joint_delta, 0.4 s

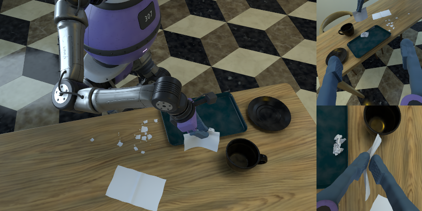R joints 49 49 -29 88 -113 83 -13, 613 -370 168, 46 27 -85, 52 -85 2, 2. L joints 30 33 -7 130 -91 78 -17, 410 119 302, 26 -90 -35, -96 -28 -1, 100. Torso joints 167. Camera 734 -800 892, -32 49 -81, 84 54 0

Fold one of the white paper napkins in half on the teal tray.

R420525515699509524603503 L498500500500499499499500 T501
